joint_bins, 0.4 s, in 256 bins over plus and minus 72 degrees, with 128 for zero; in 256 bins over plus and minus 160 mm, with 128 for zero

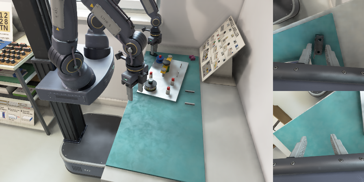R joints -53 23 -66 120 1 46 18, 362 -253 190, 0 0 -100, 48 88 0, 57. L joints 24 35 -6 110 -30 30 -30, 389 375 39, -1 -1 -100, 46 89 -1, 32. Torso joints 530. Base. Camera 461 -833 714, -12 74 -66, 99 16 0

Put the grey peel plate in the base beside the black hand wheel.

128 128 128 128 128 128 128 133 128 132 127 127 127 125 129 75 128 128 128 128
